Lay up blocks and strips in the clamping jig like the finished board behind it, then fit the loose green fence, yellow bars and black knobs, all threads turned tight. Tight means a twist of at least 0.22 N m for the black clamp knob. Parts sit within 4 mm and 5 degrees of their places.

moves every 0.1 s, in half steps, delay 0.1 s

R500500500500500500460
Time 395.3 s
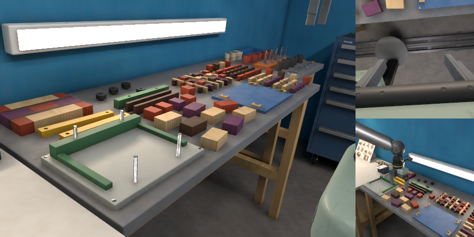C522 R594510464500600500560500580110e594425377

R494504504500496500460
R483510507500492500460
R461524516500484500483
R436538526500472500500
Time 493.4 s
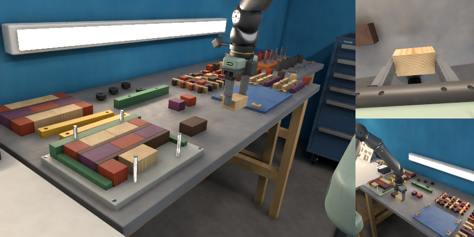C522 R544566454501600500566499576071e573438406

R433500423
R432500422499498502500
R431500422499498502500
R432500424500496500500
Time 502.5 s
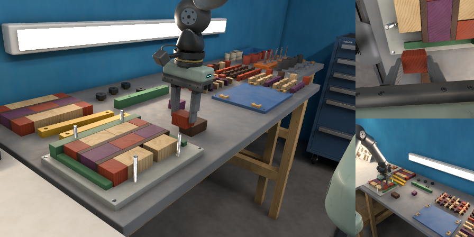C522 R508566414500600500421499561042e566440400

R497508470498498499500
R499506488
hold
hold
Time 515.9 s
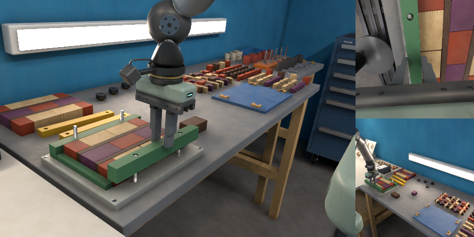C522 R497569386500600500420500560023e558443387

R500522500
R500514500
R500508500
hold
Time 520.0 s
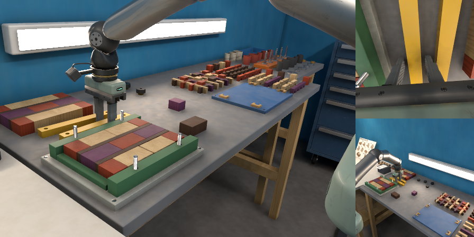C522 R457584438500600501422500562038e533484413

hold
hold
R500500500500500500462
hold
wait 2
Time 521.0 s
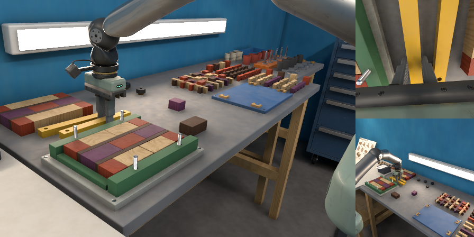C522 R457581438500600501422500563023e534483413

R507418477500518500500
R515430452498540499500
R520454423498558499500
R526476406500572500500
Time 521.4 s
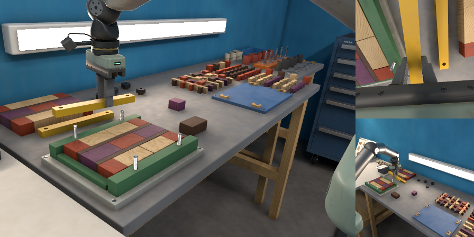C522 R458566432500600500433500574023e538471408

R528492398500580500500
R530498394500582500500e511456419
R530500394498582499500e512464417
R530498394498582499500
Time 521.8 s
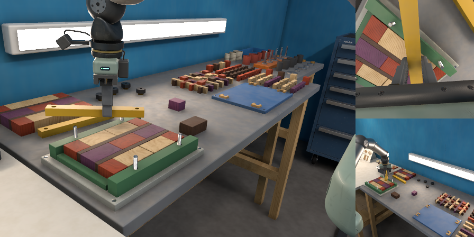C522 R465563407499600500493499600023e541459392

R529500401500580500500
R526500406500574500500
R522502424498560499500
R514508453498538499500
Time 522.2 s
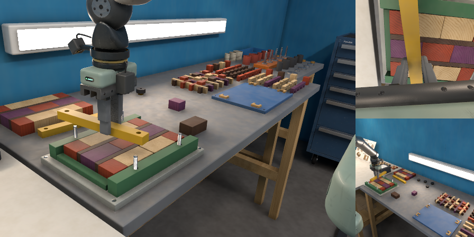C522 R471563385500600500549500587023e545454375

R506508478500518500500
R502504492500506500500
hold
R500500500
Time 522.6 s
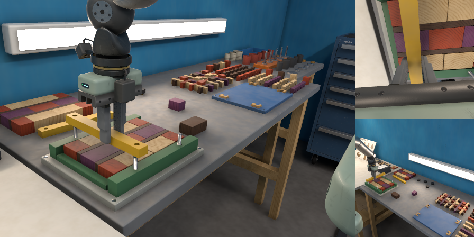C522 R473564381500600500560500580023e546453370

hold
hold
R497504501
R496508503
R497508501500502500500
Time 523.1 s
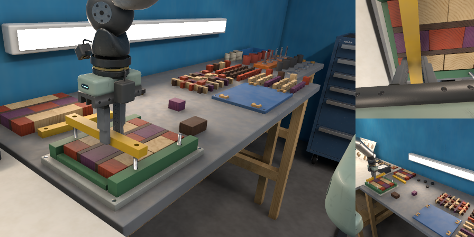C522 R472565381500600500560500580023e545453370

R500508500
R500512500
R500516500
R500522500
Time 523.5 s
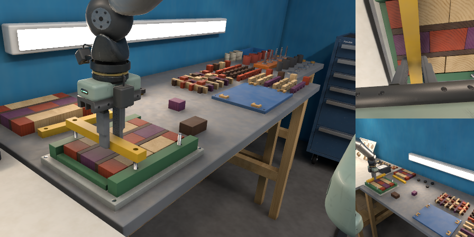C522 R472568381500600500561500579023e544454370

R500524500
R500520500
R500514500
hold
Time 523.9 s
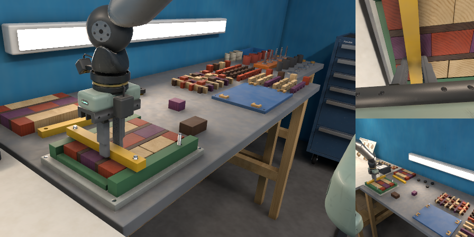C522 R472572381500600500561500579023e542457370

hold
R500502500500500500510
R500502500500500500509
R500498500500500500505
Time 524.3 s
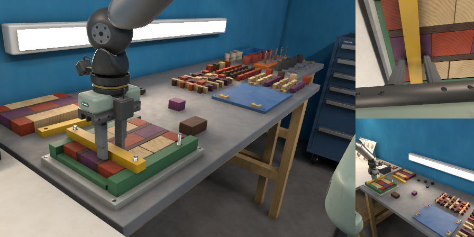C522 R472573381500600500561500579033e542457370

R500484500
R498470504500498500500
R494466513500492500500
R487470527500482500500
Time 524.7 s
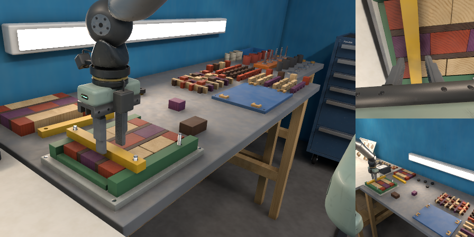C522 R472568382500600500560500580038e543456371

R474482554500462500500
R462494582500442500500
R453502600500430500500
R449502604500426500500
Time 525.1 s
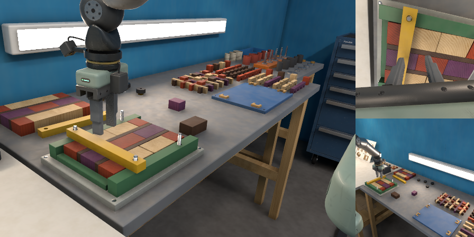C522 R465565396500600500529500596038e541457379

R448500606500424500500
R449500609500424500500
R449500609499424502500
R448502606499424502500
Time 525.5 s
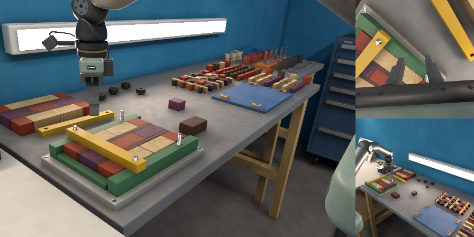C522 R455565416501600500479500598038e535470396

R452508597502430501500
R459516584502440501500
R473530556501462503500
R484542528501480503500
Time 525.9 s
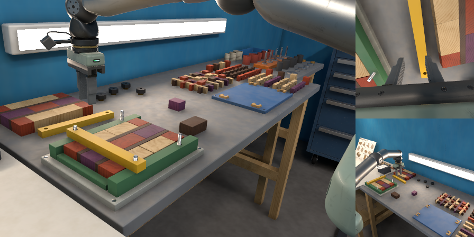C522 R444568440501600500430501571038e529493410

R493536510
R496524503
R498508499500500500500
hold
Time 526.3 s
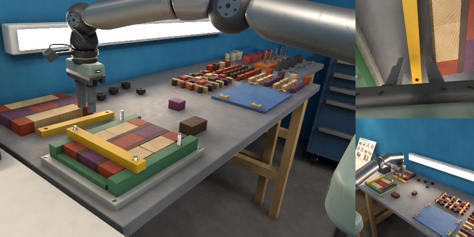C522 R443575442500600500426500567038e528502412

hold
R500500500
R500502500
R500510500
R500520500
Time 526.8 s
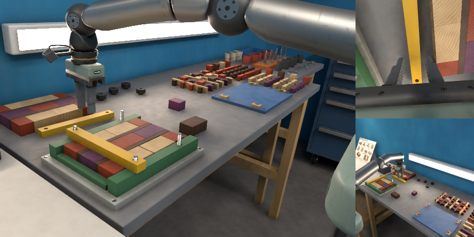C522 R443575442500600500426500567038e527503411

R500532500
R502538501
R500530500
R500516500
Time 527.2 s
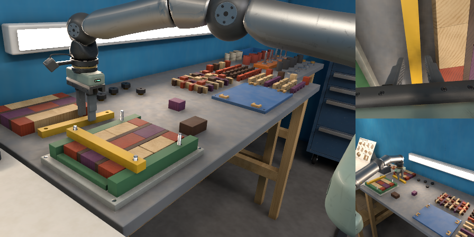C522 R443581442500600500426500567038e527506412

R500506500
hold
R499500502
hold
